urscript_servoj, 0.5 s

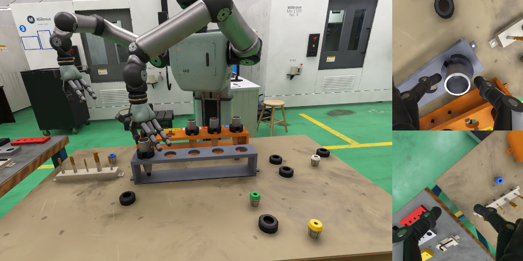R joints 150 58 -146 103 -82 27 39, 478 -439 268, 1 1 -100, 12 99 1, 54, tips 0 -37 144, 23 102 129, 0 35 146, -23 101 131. L joints 118 -4 -128 83 -53 32 -105, 553 -35 148, 0 0 -100, -23 -97 0, 54, tips 0 37 145, 23 -102 129, 0 -35 147, -23 -101 131. Torso joints 674. Base. Camera 1100 418 450, -85 -39 -36, -40 92 -5
servoj([2.6141, 1.0066, -2.5461, 1.7950, -1.4343, 0.4652, 0.6814]) # right
rq_move(146) # right
set_thumb([0.000, -0.037, 0.144]) # right
set_index([0.023, 0.102, 0.129]) # right
set_middle([0.000, 0.035, 0.146]) # right
set_ring([-0.023, 0.101, 0.131]) # right
servoj([2.0616, -0.0657, -2.2323, 1.4571, -0.9185, 0.5527, -1.8263]) # left
rq_move(146) # left
set_thumb([0.000, 0.037, 0.145]) # left
set_index([0.023, -0.102, 0.129]) # left
set_middle([0.000, -0.035, 0.147]) # left
set_ring([-0.023, -0.101, 0.131]) # left
set_torso([0.674])
set_base([0.000, 0.000, 0.0000])

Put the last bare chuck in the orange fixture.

rq_move(145) # right
set_middle([0.000, 0.036, 0.146]) # right
set_ring([-0.023, 0.103, 0.129]) # right
servoj([2.0576, -0.0670, -2.2343, 1.4542, -0.9165, 0.5489, -1.8262]) # left
rq_move(184) # left
set_thumb([0.000, 0.027, 0.145]) # left
set_middle([0.000, -0.024, 0.147]) # left
set_ring([-0.023, -0.103, 0.129]) # left
set_base([0.000, 0.000, -0.0006])
